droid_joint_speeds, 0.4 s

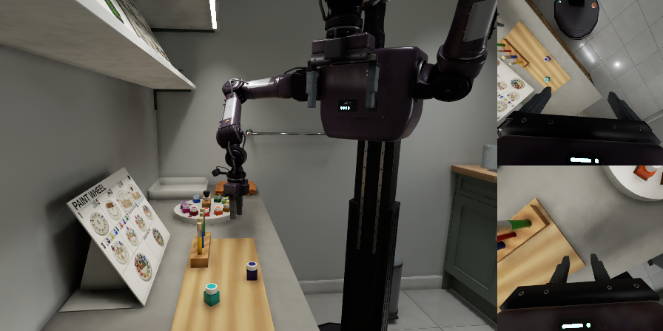R joints 81 85 -121 119 -54 -19 13, 293 -365 95, 0 0 -100, -97 -26 0, 40. L joints 141 15 -122 90 -75 48 157, 491 82 486, 0 0 -100, 0 100 0, 110. Torso joints 857. Base. Camera 1091 334 470, -77 -62 -18, -63 78 1

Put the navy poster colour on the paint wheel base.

[0.05, -0.95, 0.13, -0.29, -0.19, 0.12, 0.34, 0.63, 0.01, 0.00, 0.00, 0.00, 0.00, 0.00, 0.00, 0.00, -0.001, 0.000, 0.000, 0.000]
